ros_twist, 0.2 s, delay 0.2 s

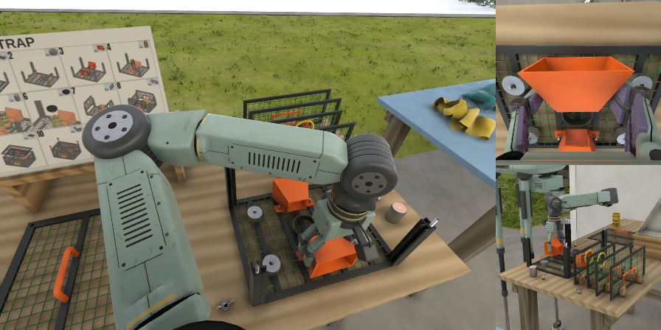R 383 -283 72, 0 0 -100, 17 99 0, 84. Base. Head -24 44. Camera 231 -34 549, 66 -29 -69, -41 -91 0

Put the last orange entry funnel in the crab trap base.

twist: {linear: {x: -0.007, y: -0.003, z: -0.076}, angular: {x: 0.00, y: 0.00, z: -0.09}}
gripper: {position: 0.065}
cmd_vel: {linear: {x: 0.000, y: 0.000}, angular: {z: 0.00}}
head: {pan: 0.00, tilt: 0.00}
